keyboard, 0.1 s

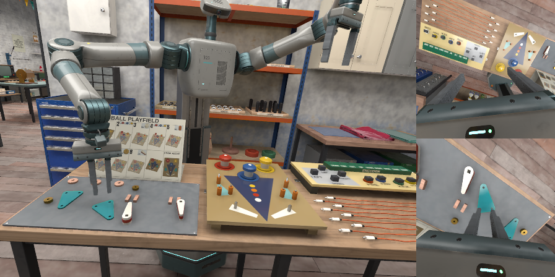R -319 387 596, 0 100 1, -91 0 -42, 28. L 481 -81 838, 0 100 0, -87 0 -49, 128. Base. Camera 452, 2 30 95, 100 -7 0

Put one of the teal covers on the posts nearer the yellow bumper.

R> f2
